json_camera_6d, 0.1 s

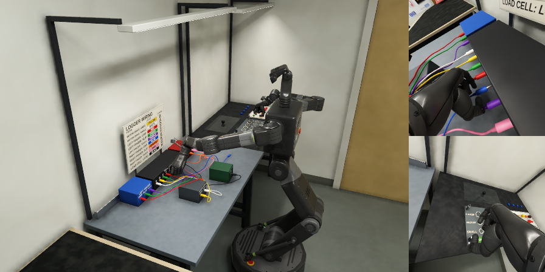R 417 -154 2500, -13 94 33, -61 -33 72, 17, tips 17 24 106, 17 69 108, 6 43 74, -10 40 66, -22 39 60. L -185 239 2061, -16 80 58, 41 -48 78, 12, tips 18 -28 107, 17 -66 108, 6 -43 72, -10 -39 64, -22 -39 59. Base. Camera 1947, -1 -90 -43
{"right": {"position": [0.417, -0.154, 2.500], "rotation": [-0.785, 0.105, -0.611, -0.606, -0.334, 0.722], "gripper": 0.017, "thumb": [0.017, 0.024, 0.106], "index": [0.017, 0.069, 0.108], "middle": [0.006, 0.043, 0.074], "ring": [-0.010, 0.040, 0.066], "little": [-0.022, 0.039, 0.060]}, "left": {"position": [-0.185, 0.239, 2.061], "rotation": [-0.900, -0.356, 0.252, 0.407, -0.481, 0.777], "gripper": 0.012, "thumb": [0.018, -0.028, 0.107], "index": [0.017, -0.066, 0.108], "middle": [0.006, -0.043, 0.072], "ring": [-0.010, -0.039, 0.064], "little": [-0.022, -0.039, 0.059]}, "base": [0.000, 0.000, 0.000]}

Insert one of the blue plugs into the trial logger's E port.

{"right": {"position": [0.417, -0.154, 2.500], "rotation": [-0.785, 0.105, -0.611, -0.606, -0.334, 0.722], "gripper": 0.017, "thumb": [0.017, 0.024, 0.106], "index": [0.017, 0.069, 0.108], "middle": [0.006, 0.044, 0.073], "ring": [-0.010, 0.040, 0.066], "little": [-0.022, 0.039, 0.060]}, "left": {"position": [-0.176, 0.242, 2.055], "rotation": [-0.895, -0.357, 0.267, 0.416, -0.452, 0.789], "gripper": 0.012, "thumb": [0.018, -0.029, 0.106], "index": [0.017, -0.069, 0.108], "middle": [0.006, -0.043, 0.074], "ring": [-0.010, -0.040, 0.066], "little": [-0.021, -0.039, 0.060]}, "base": [0.000, 0.000, 0.000]}
